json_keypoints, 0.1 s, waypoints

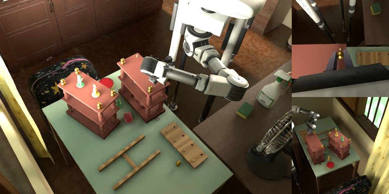R 467 -66 299, -54 10 -84, 19 98 0, 21. Base. Camera 1296 242 1276, -56 -26 -79, -49 87 5
{"arm": {"points": [531.3, -78.7, 399.2, 462.9, -86.3, 298.8, 470.7, -46.3, 298.7]}, "base": [0.0, 0.0, 0.000]}

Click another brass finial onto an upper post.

{"arm": {"points": [518.7, -76.0, 397.2, 452.2, -74.6, 296.8, 456.1, -53.7, 296.7]}, "base": [0.1, 0.1, 0.000]}
